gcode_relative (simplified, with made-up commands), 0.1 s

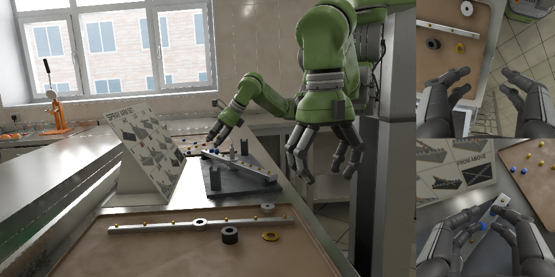R 552 64 102, 57 -20 -80, -34 -94 0, 18, tips 18 -18 146, 18 17 146, -18 17 146, -18 -17 146. L 345 610 149, 0 0 -100, -98 -18 0, 55, tips 19 36 146, 18 -35 146, -18 -36 146, -18 35 146. Base. Camera 533 1102 327, 4 -98 -20, -100 -3 -7

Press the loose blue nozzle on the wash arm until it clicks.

T1 G91 G1 X-0.2 Y-0.3 Z-3.7 A0.0 B0.0 C0.0 S20.3
T2 G91 G1 X0.0 Y0.0 Z0.0 A0.0 B0.0 C0.0 S54.7
